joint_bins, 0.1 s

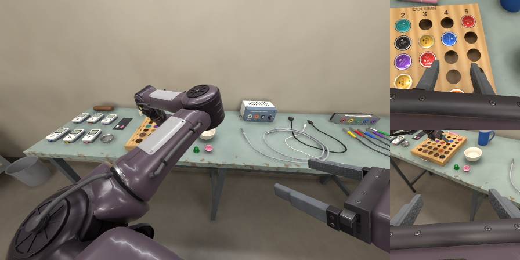R joints 73 57 -30 142 -67 12 -65, 366 -19 294, 33 80 -50, 92 -38 -1, 110. L joints 106 -6 102 98 64 -24 21, 533 562 88, 60 24 -76, 37 -93 0, 51. Torso joints 644. Camera 124 53 519, 63 49 -60, 61 -79 0

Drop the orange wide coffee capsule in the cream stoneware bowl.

128 128 128 128 128 128 128 255 128 122 128 139 127 125 128 118 128
